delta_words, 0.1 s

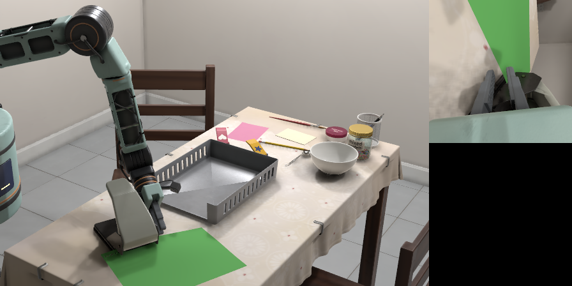R -118 977 1507, 35 59 -73, 26 -81 -53, 20. Camera 995, 1 43 90, 100 -2 0

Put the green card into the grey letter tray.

R right 9 down 4 near 15 tipaway 0
